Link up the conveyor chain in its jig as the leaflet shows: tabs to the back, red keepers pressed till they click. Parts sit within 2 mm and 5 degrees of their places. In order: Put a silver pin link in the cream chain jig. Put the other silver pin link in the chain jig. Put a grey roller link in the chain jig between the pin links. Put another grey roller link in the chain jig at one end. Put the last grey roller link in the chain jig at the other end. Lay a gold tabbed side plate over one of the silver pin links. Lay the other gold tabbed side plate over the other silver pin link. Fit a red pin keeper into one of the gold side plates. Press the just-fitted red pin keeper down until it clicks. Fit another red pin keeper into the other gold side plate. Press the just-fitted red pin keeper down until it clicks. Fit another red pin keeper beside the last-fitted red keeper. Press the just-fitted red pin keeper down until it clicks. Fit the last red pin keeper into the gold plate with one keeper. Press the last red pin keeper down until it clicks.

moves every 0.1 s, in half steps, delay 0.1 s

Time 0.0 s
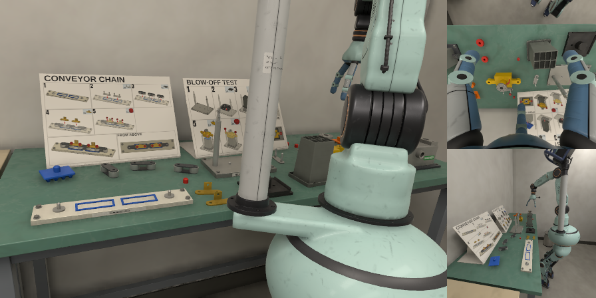C518 R600528491500600499401500512142t500418647i571541647m429541647e576435413

hold
B501500504
B503501515
B506503529
B509504543
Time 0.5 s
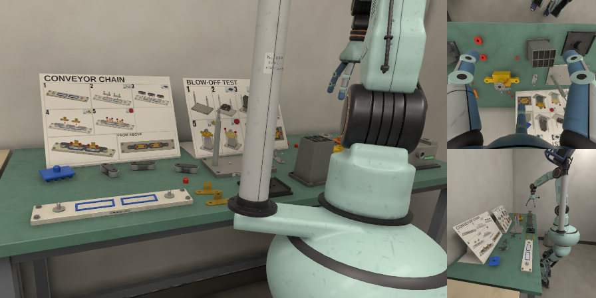C518 R595528493500600500400500507142t500418647i571541647m429541647e575435414

B512505554
B514506564
B514507569
B515508573
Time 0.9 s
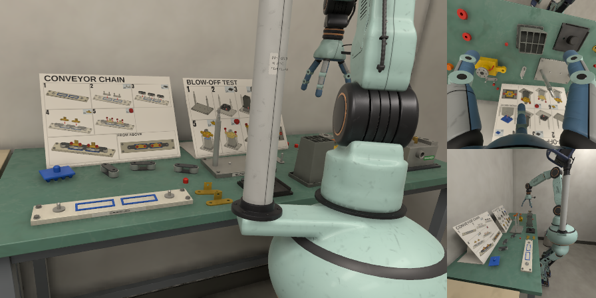C518 R574528502501600499401500489142t500418647i571541647m429541647e569435420

B515508572
B514507569
B513506563
B511505552
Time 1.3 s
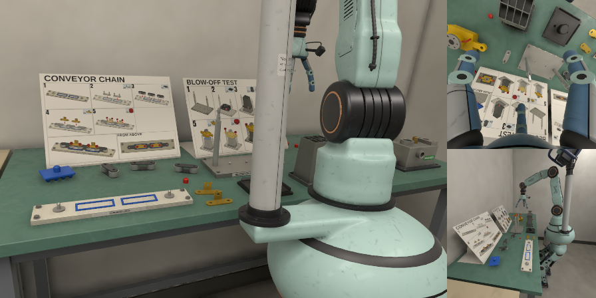C518 R549528507501600500405501469142t500418647i571541647m429541647e561435426

B508504540
B505502526
B502501513
hold
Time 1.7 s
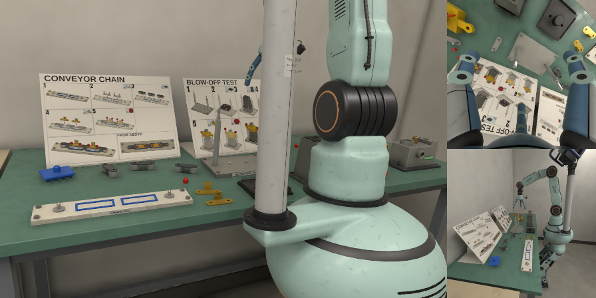C518 R538528507501600500408501460142t500418647i571541647m429541647e557435427

hold
hold
hold
R510506513500512500500t500503500i497498500m503498500
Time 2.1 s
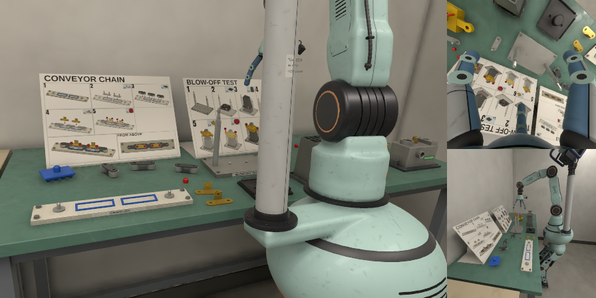C518 R539528507501600500408500460142t500418647i571541647m429541647e557435427

R522516527500526500500t500512500i490494500m510494500
R541528546500546500500i490494500m510494500
R555536564500562500500t500510499i491495499m509495499
R563542573500572500500t500506500i491495500m509495500
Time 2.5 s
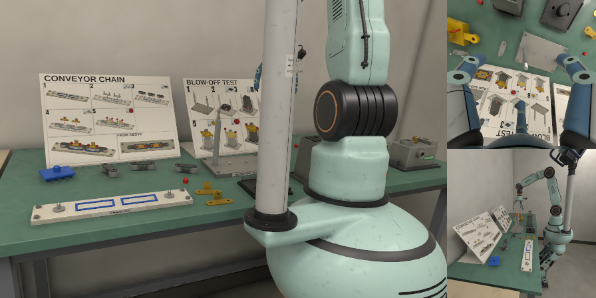C518 R547533516500600499400500492122t500431647i560534647m440534647e557438436

R565544577501574498500t500505500i490495500m510495500
R566548578503574500500t500505500i490494500m510494500
R566550578503572500500t500507500i490494500m510494500
R569552577501574498500t500508500i490494500m510494500
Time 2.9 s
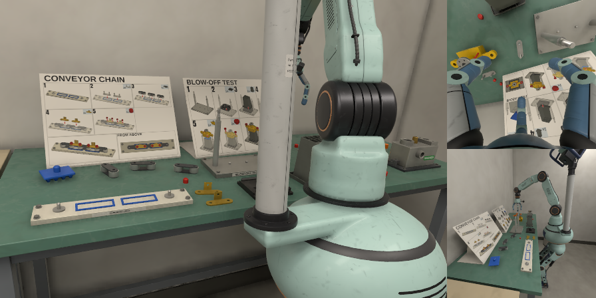C518 R561544533500600499411500546099t500438647i548527647m452527647e560446453

R568556576501574498500t500508500i490494500m510494500
R566560572503574500500t500508500i490494500m510494500
R565564569503574500500t500509500i490494500m510494500
R567568568502574501500t500509500i489494500m511494500
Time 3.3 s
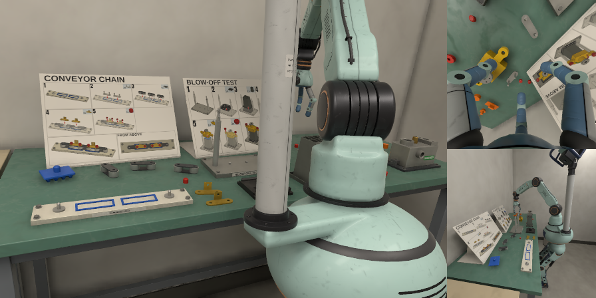C518 R576557548500600499450501587073t500449647i536520647m464520647e567459470

R567572568502574501500t500511500i489494500m511494500
R567576568501574498500t500512500i489494500m511494500
R566576565501572498500t500512500i489494500m511494500
R558568556503562500500t500512500i490494500m510494500
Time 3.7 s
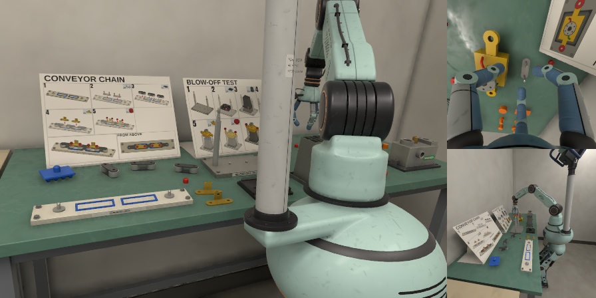C518 R591573563500600499504501600044t500463647i523513647m477513647e575478484

R547558548503552500500t500513500i495497500m505497500
R535542537501538498500t500513500i496498500m504498500
R522526524501524498500t500503499i495497498m505497498
R510514513503512500500t500508496i486492493m514492493
